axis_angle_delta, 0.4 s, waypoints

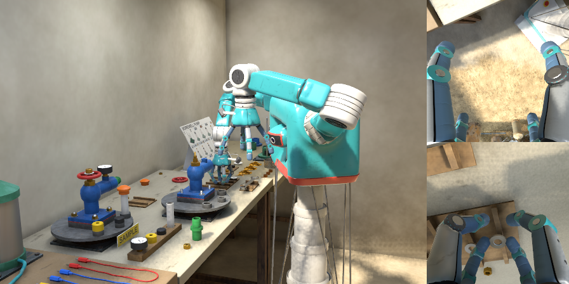R 319 -310 42, 1 0 -100, 99 15 1, 34, tips 0 -23 123, 23 0 123, 0 24 123, -24 0 123. L 304 402 328, 0 0 -100, 0 -100 0, 126, tips 0 73 123, 73 0 123, 0 -73 123, -73 0 123. Base. Camera 481 1699 605, -6 -98 -19, -100 7 -2

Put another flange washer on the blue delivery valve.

right position: 0.2 0.2 6.0; rotation: -0.04 0.07 -1.00 10.0; gripper: 3.2; thumb: 0.0 0.0 0.1; index: 0.0 0.0 0.1; middle: 0.0 -0.2 -0.1; ring: 0.2 0.0 -0.1
base: 0.0 0.0 0.0
